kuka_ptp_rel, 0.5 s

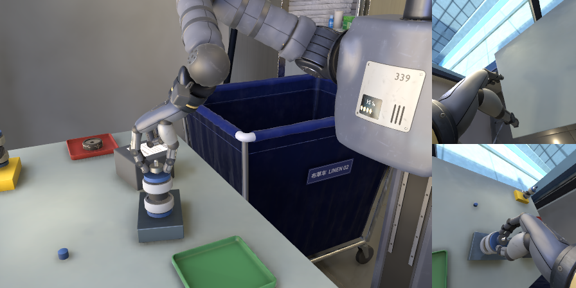R joints 123 32 -125 114 77 -83 122, 525 -191 144, 0 0 -100, 72 -70 0, 26, tips 15 25 124, 24 66 125, 6 67 125, -10 41 58, -22 41 52. L joints 41 64 -6 122 67 -102 31, 466 363 229, 0 0 -100, -100 0 0, 96, tips 15 12 123, 21 -106 124, 4 -106 125, -13 -107 122, -28 -104 102. Torso joints 633. Base. Camera 764 430 465, -48 -79 -39, -85 52 -1

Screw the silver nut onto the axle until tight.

R: PTP_REL {A1 -1.54, A2 18.76, A3 2.16, A4 3.76, A5 -3.66, A6 28.94, A7 -59.03}
R: GRIP(26.1)
R: SET_ring({ring_x 0.2, ring_y -1.0, ring_z 4.9})
R: SET_little({little_x 0.8, little_y -0.2, little_z 3.5})
L: PTP_REL {A1 -0.18, A2 0.09, A3 0.18, A4 -0.13, A5 0.08, A6 0.12, A7 -0.15}
